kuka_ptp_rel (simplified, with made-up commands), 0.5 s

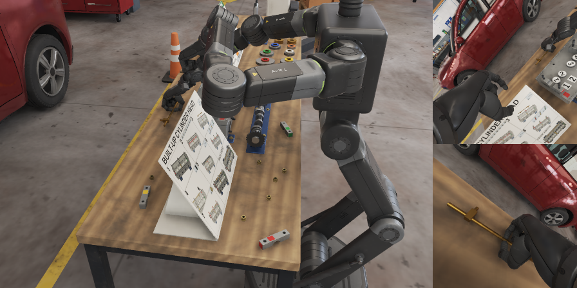R joints 73 30 -116 46 78 -21 36, 640 -311 -5, 0 0 -100, 100 1 0, 0, tips 18 35 105, 19 54 106, 7 43 71, -10 40 63, -21 39 57. L joints 90 36 -75 119 64 -87 64, 438 61 337, 0 0 -100, -96 30 0, 25, tips 14 -20 124, 21 -75 125, 6 -45 63, -10 -43 56, -22 -42 51. Torso joints 375. Base. Camera 151 1212 860, 16 -82 -55, -98 -18 -1

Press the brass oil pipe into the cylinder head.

R: PTP_REL {A1 2.53, A2 0.70, A3 -3.13, A4 2.50, A5 0.00, A6 0.10, A7 2.59}
R: SET_thumb({thumb_x -0.6, thumb_y 1.3, thumb_z 0.0})
R: SET_index({index_x -0.5, index_y -1.4, index_z -0.4})
R: SET_middle({middle_x 0.1, middle_y 0.2, middle_z -5.5})
R: SET_ring({ring_x 0.2, ring_y -0.1, ring_z -3.9})
R: SET_little({little_x -0.2, little_y -0.6, little_z -2.8})
L: PTP_REL {A1 0.08, A2 0.02, A3 0.06, A4 0.06, A5 0.08, A6 -0.07, A7 0.02}
L: GRIP(24.6)
